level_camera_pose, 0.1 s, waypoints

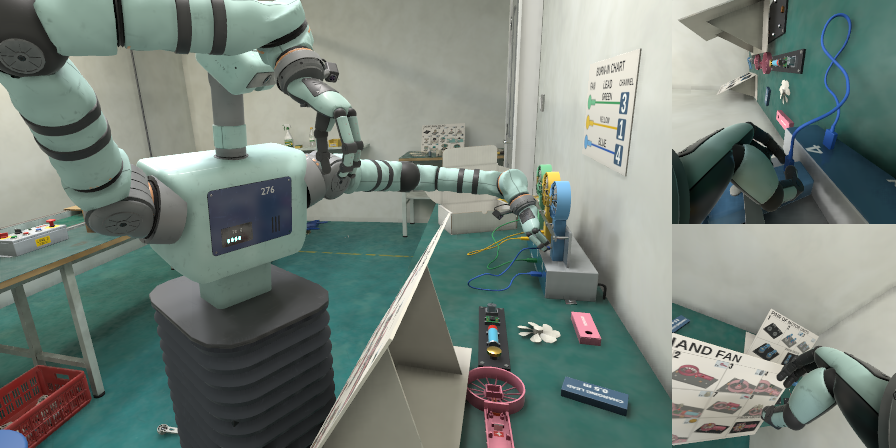R -4 70 522, 0 100 0, 55 0 -84, 35, tips 12 15 104, 18 63 106, 4 63 105. L 518 382 998, 58 79 -21, 39 -4 92, 3, tips 18 -28 91, 16 -48 91, 6 -38 53. Base. Camera 485, -2 27 96, 100 7 0
R499518381500600500555500416035t500500500i500500500m500500500 L629595499558579479539496592003t500500500i500500500m500500500 B500500500

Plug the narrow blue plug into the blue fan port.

R499518380500600501555501417035m499500500 L630596499558579480537496593000t499481489i504518487 B500500501
